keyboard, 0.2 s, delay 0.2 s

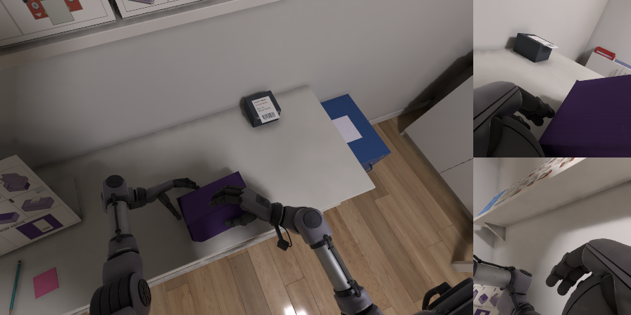R -43 654 130, -89 44 -13, -43 -67 60, 63, tips 15 8 124, 24 86 125, 5 86 125, -14 86 122, -36 86 109. L -171 788 195, 76 54 -36, -43 0 -90, 96, tips 15 12 123, 26 -105 125, 5 -106 126, -16 -106 122, -40 -102 103. Base. Camera 1662, 0 91 42, 100 0 0

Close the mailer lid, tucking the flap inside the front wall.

R> d3 f26 s7 i3 j1
